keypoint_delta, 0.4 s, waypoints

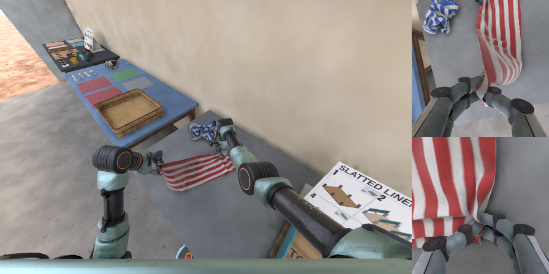R 94 699 491, 0 100 -1, -36 1 93, 0, tips 0 -6 143, 12 6 145, -12 7 145. L -201 518 307, 20 87 44, 32 37 -87, 0, tips 0 6 145, 12 -4 146, -12 -4 146. Base. Head 0 48. Camera 715, 0 74 67, 100 0 0

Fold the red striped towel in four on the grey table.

R501499500515499460484500540t500475503i500523502m500523502 L500500500500500500500500500t500471481i500522487m500524487 B500500500
